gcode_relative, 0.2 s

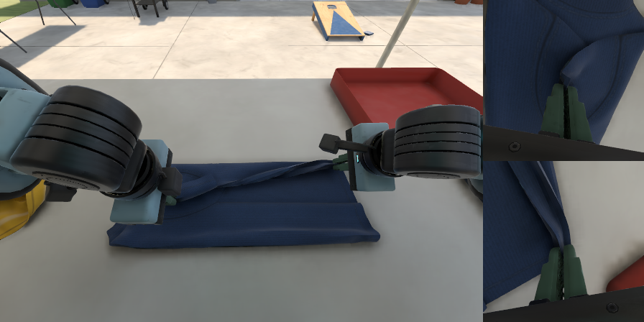R 506 -218 33, 55 0 -84, 84 2 55, 4. L 415 134 47, 28 1 -96, 96 1 28, 3. Base. Head 0 50. Camera 238 0 364, 64 0 -77, 0 -100 0

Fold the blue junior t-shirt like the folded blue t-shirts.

T1 G91 G1 X-1.7 Y0.1 Z-1.8 A0.0 B-0.7 C0.0 S3.3
T2 G91 G1 X-4.8 Y0.2 Z-5.7 A0.0 B0.0 C0.0 S1.7
